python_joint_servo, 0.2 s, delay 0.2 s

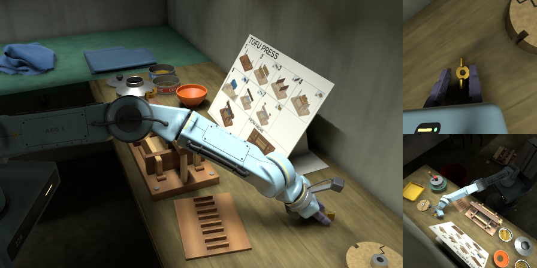R joints -12 77 -32 44 57 28 134, 902 24 17, 71 5 -70, 6 -100 0, 38. Torso joints 505. Camera 644 -637 669, -4 84 -54, 100 5 0
arm.servo_j([-0.203, 1.344, -0.566, 0.771, 1.003, 0.483, 2.347])
arm.gripper.move(0.038)
torso.move(0.505)

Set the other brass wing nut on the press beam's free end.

arm.servo_j([-0.203, 1.348, -0.571, 0.763, 1.000, 0.488, 2.354])
arm.gripper.move(0.000)
